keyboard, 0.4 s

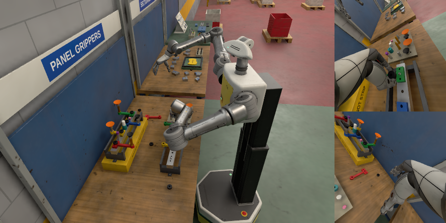R -80 801 1675, 0 100 0, -97 0 -25, 104, tips 9 -10 133, 25 112 135, 7 113 135, -11 113 131. L 20 995 1261, 0 100 0, 21 0 -98, 13, tips 15 -30 134, 17 -70 135, 7 -49 68, -11 -47 60. Base. Camera 1134, -3 58 81, 100 5 0

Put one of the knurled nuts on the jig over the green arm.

L> d10 f11 w14 x13
